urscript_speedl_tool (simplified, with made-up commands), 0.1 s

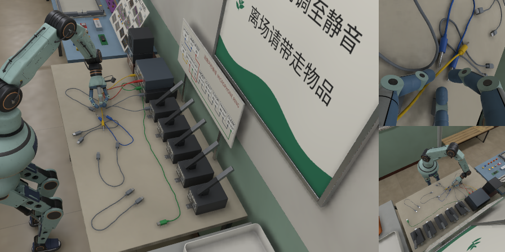R -288 1317 1485, 24 67 -70, -72 -36 -59, 22, tips 0 -19 146, 16 10 147, -16 9 147. Base. Camera 1358, 9 69 72, 99 -13 0

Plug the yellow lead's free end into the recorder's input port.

speedl(in_tool([-0.038, -0.027, 0.036, 0.00, 0.00, 0.00]), a=5)
rq_move(216)
set_thumb([0.000, 0.000, 0.000])
set_index([0.000, 0.000, 0.000])
set_middle([0.000, 0.000, 0.000])
set_base([0.000, 0.000, 0.00])
